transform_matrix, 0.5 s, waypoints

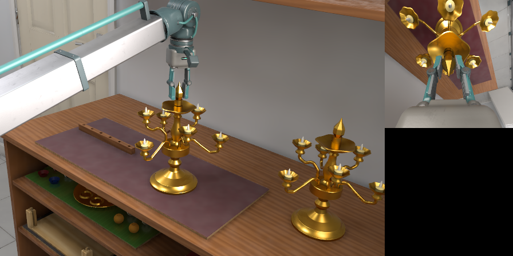R 946 -31 306, 0 0 -100, -90 44 0, 26. Base. Camera 54 -784 721, 72 56 -41, 64 -77 7
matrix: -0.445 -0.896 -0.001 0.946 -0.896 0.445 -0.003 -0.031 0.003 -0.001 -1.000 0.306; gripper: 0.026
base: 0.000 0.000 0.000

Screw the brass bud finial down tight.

matrix: -0.989 -0.150 -0.003 0.946 -0.150 0.989 -0.001 -0.032 0.003 0.000 -1.000 0.306; gripper: 0.000
